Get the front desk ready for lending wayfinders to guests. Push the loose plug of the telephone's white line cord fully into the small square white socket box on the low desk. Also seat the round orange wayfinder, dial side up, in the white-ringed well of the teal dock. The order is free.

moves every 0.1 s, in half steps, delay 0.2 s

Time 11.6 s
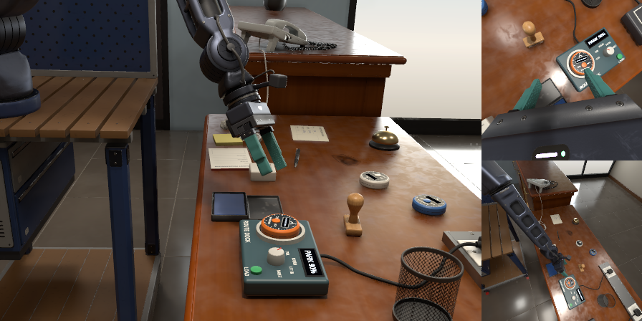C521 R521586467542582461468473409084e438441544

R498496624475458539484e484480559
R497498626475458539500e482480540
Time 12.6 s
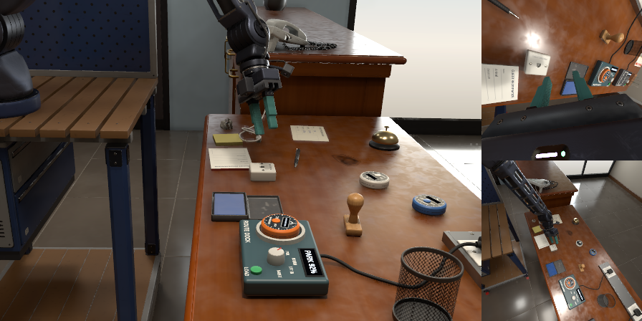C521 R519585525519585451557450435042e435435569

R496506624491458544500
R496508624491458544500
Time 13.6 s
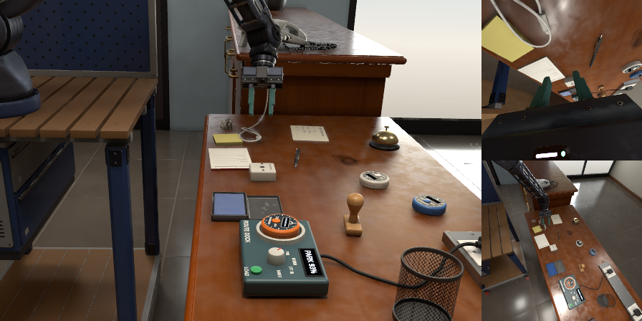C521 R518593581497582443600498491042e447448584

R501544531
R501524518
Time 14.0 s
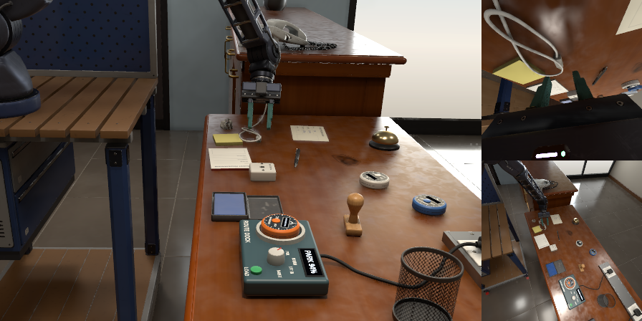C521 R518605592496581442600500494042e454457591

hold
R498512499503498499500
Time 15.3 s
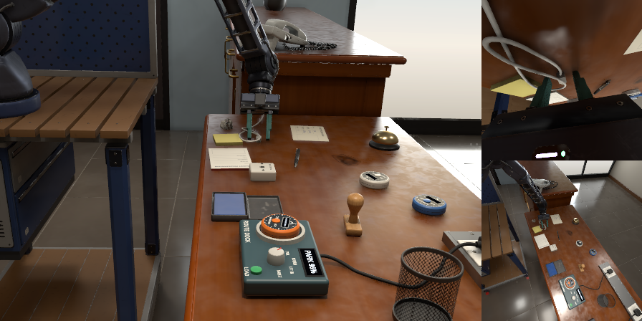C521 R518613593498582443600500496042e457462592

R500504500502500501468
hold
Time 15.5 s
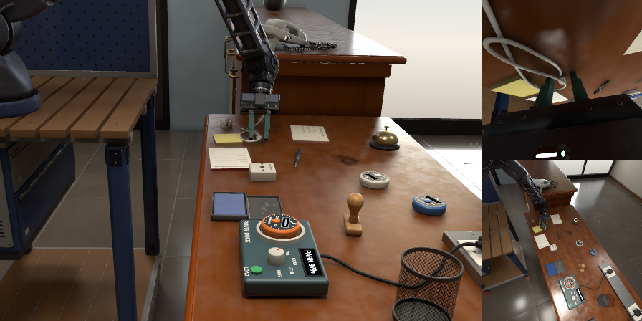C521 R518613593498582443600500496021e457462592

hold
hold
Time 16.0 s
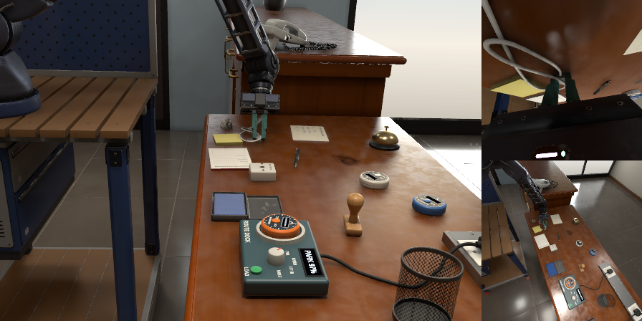C521 R518613593498582443600500496014e457462592

R498430475517516482500
R496432465526524477500
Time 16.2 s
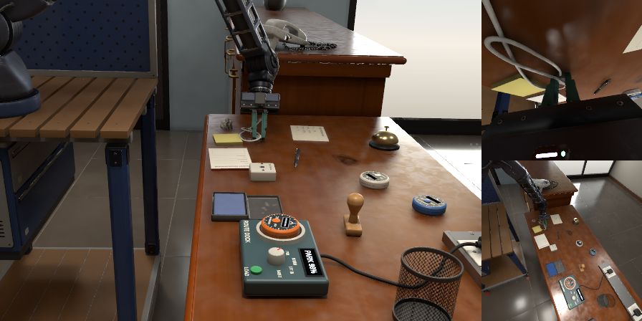C521 R518611592498583444600499495014e456461591

R495440454530530472500
R495450449534532469500
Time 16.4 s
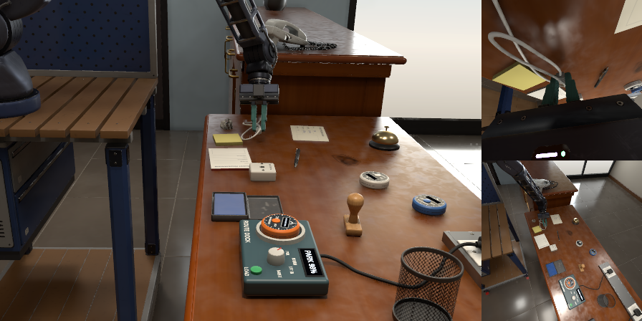C521 R518605590501586449599493490014e452454588

R496460446535532468500
R495466443536532466500
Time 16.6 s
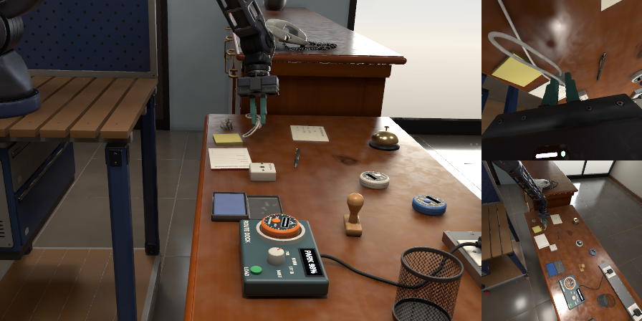C521 R517599585505591458596485478014e447447581

R496470441534532465500
R495474438533532467500
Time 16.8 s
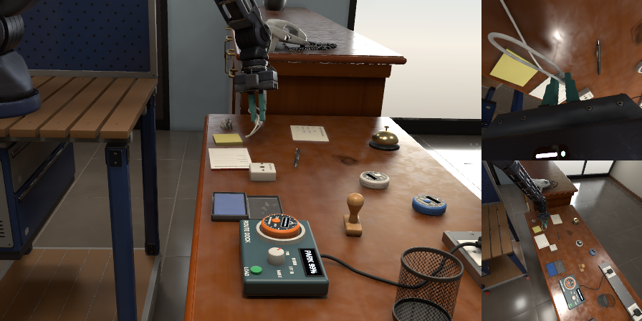C521 R517596580511594468592478466014e442441576

R496480437535532468500
R495486434535532468500
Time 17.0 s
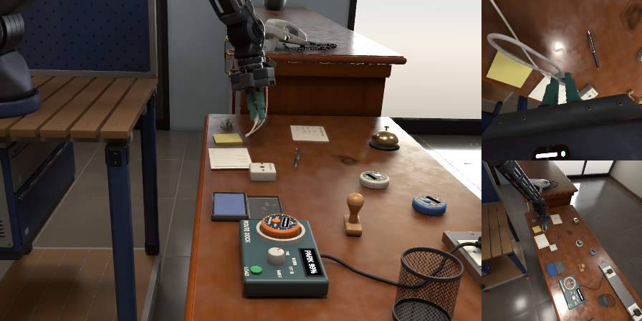C521 R516593575519595477585472454014e436436571

R496492432536532466500
R496496432534532465500
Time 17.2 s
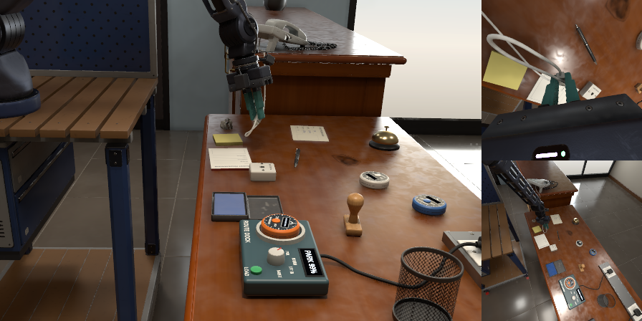C521 R516592569527595485576470443014e432432567

R497498430533532467500
R496496432533532467500
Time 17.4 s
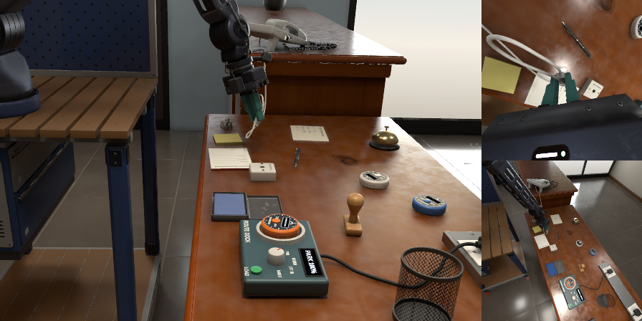C521 R516591562536593492566469432014e429430565

R497494430533532467500
R497492430534532465500
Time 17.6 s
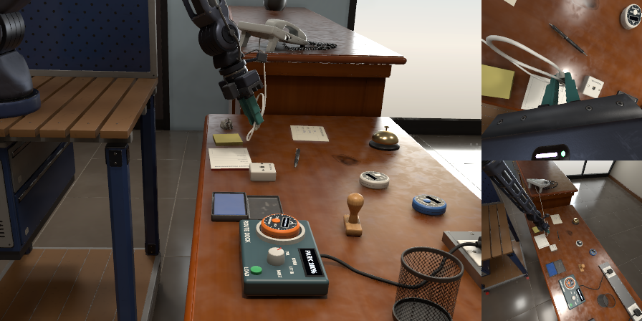C521 R515591556545589498555470422014e428429567

R496494428534532465500
R496496428534532465500
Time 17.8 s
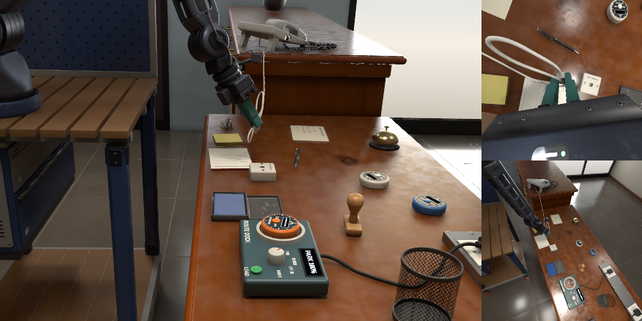C521 R515590550554584502543474414014e428429567

R497504430532530469500
R495512434529528470500
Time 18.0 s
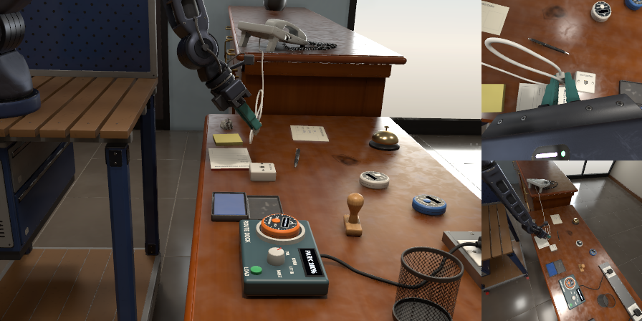C521 R515590543564577505531479407014e429430563

R497526439525524474500
R495536445523522478500
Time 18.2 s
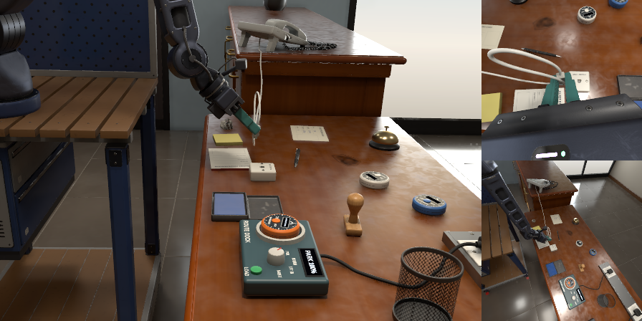C521 R514590537572569505520487403014e431432558

R496534456516516483500
R496526470512512488500
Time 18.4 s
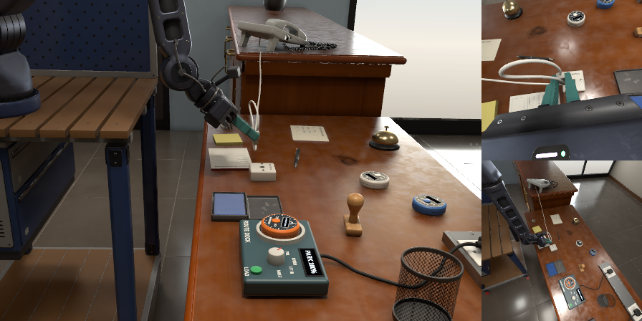C521 R514593531578563505512493401014e435436552

R500514487
hold
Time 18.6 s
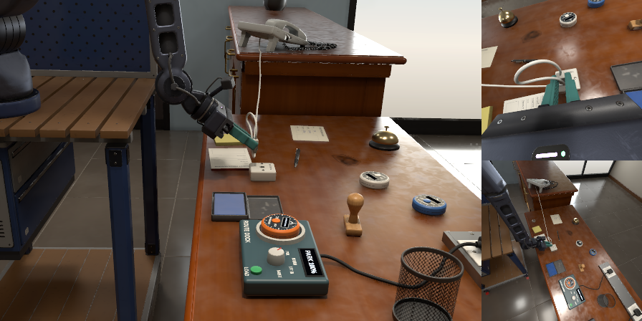C521 R513596527581558504507498400014e438440547

R500500500
hold
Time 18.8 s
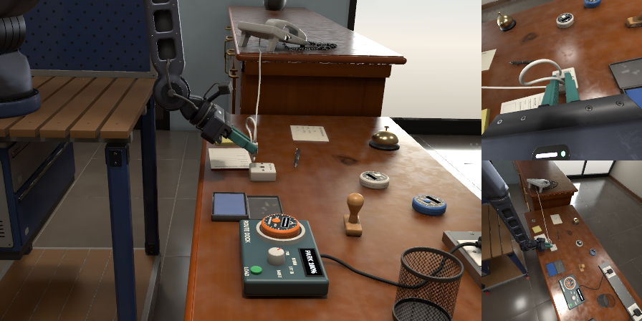C521 R513597526582557504505500400014e440443545

hold
R504512500501502498500
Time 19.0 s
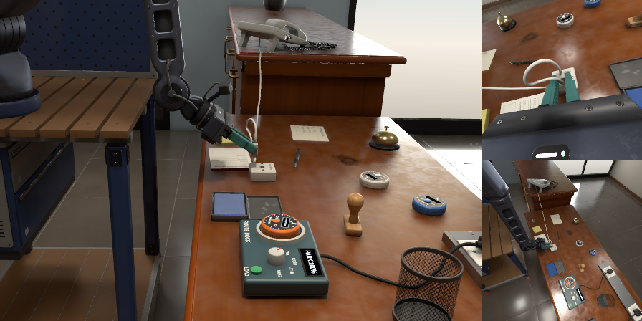C521 R513597526582557504505500400014e440443545

R511522501
R517526501
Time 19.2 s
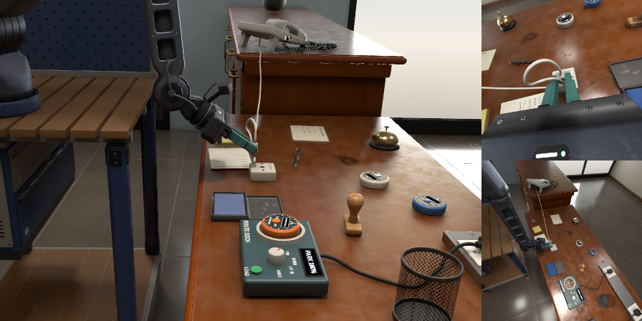C521 R513597526582557504505500400014e440443545

R519518502
R522512501
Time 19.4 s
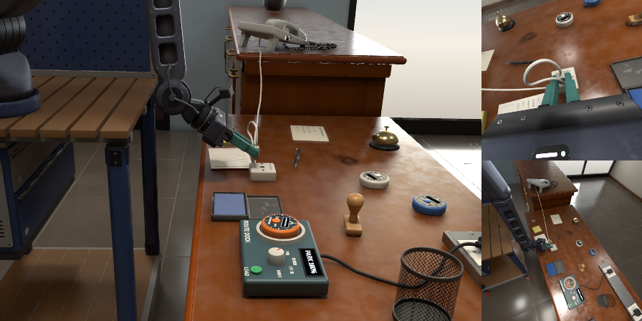C521 R515600526583556503504500400014e442445544

R520508500
hold
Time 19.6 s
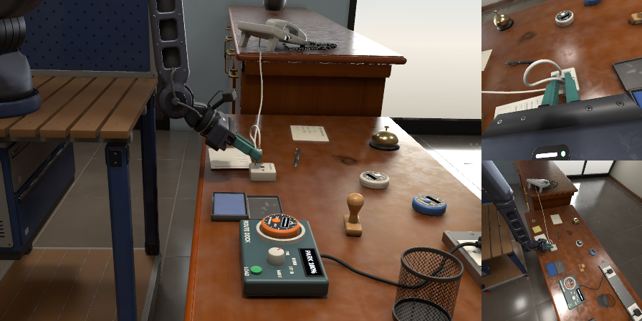C521 R516601526583556503504500400014e444447544

R504502500
hold
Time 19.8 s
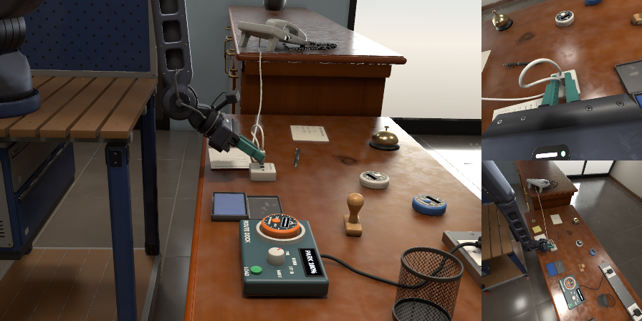C521 R518602526583556503504500400014e445448544

hold
hold
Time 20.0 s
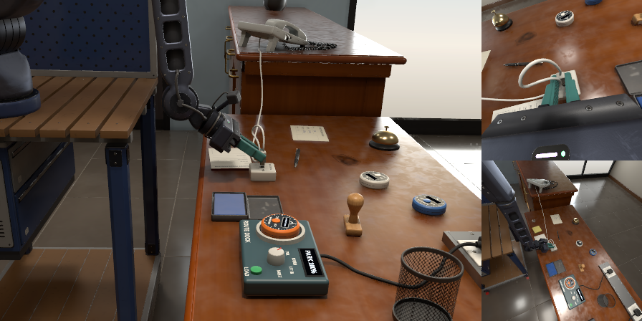C521 R518602526583556503504500400014e445448544

R500506500
R500510500497500501500
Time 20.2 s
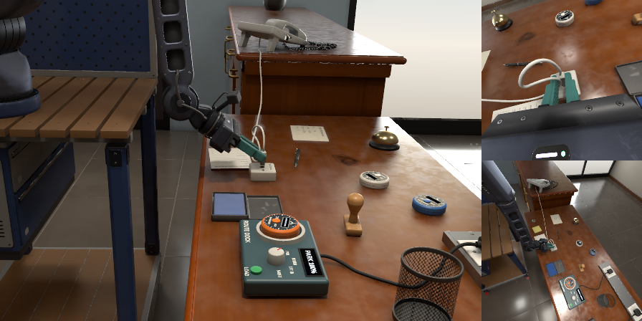C521 R518602526583556503504500400014e445448544

R500514500
R500514500
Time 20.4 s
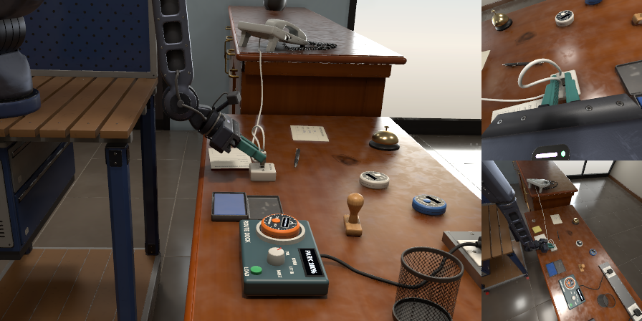C521 R518603526583556503504500400014e445448544

R503516499e514514504
R503516499
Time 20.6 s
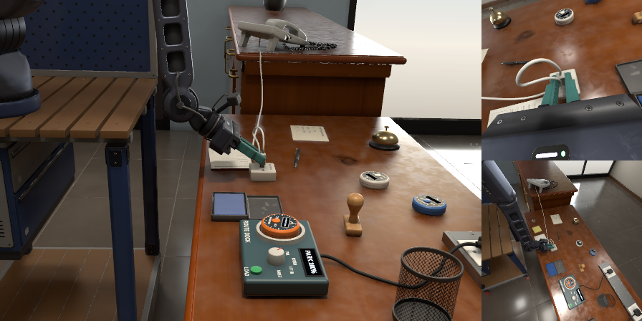C521 R518604526582557503504499400014e446449544

R503516499
hold
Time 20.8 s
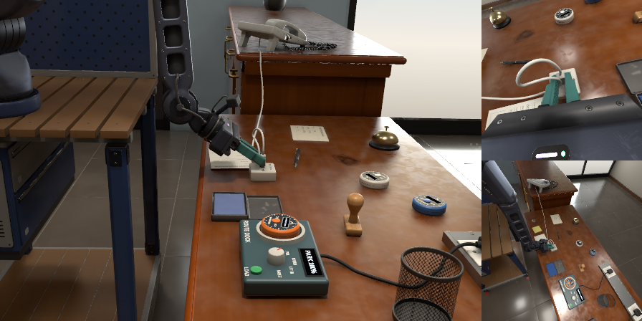C521 R518604526583556503504499400014e447450544

hold
hold
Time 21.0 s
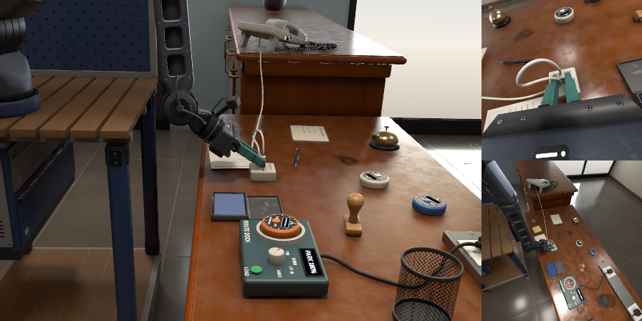C521 R518605526583556503504499400014e448450545

R502504501
R502502501
R502500501
hold
R502498501
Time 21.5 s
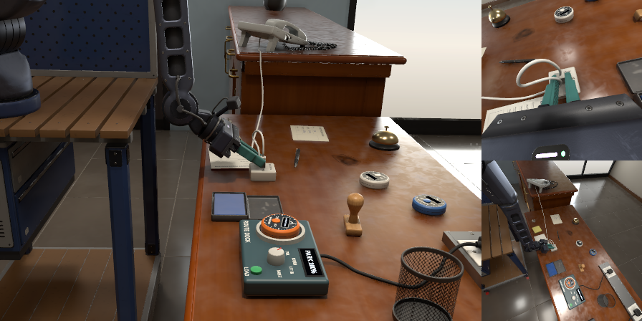C521 R518605526582556503504499400014e448451545

hold
hold
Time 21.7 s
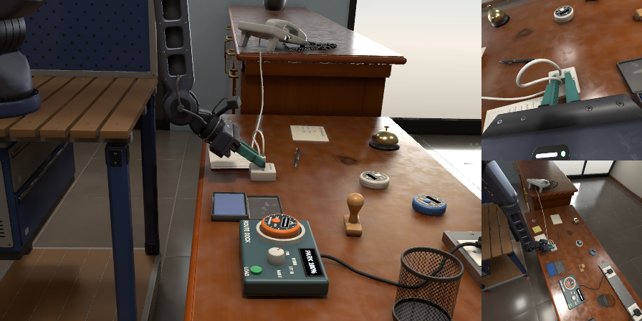C521 R518605526582557503504499400014e448450545

R502498501501500498532
hold
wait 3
